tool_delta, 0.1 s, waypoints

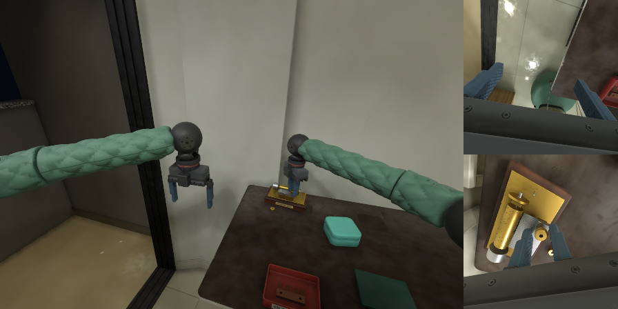R 262 498 762, 0 100 0, 28 0 -96, 27. L -126 395 547, 0 100 0, 96 0 -28, 110. Camera 1329, 0 40 92, 100 0 0

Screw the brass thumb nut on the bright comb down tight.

R500500500500499467500 L500500499500500500500
